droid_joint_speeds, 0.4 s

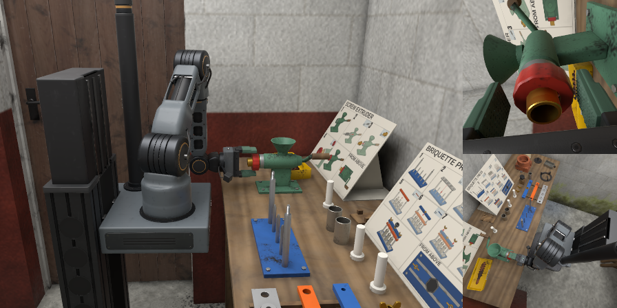R joints -74 40 138 -109 89 -91, 325 272 905, 100 5 0, 0 0 -100, 75. Torso joints 459. Base. Camera 213 -995 1366, 3 95 -32, 100 -3 1

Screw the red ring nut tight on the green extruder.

[0.05, 0.01, -0.02, -0.04, 0.00, 0.00, 0.63, 0.000, 0.000, 0.000, 0.000]
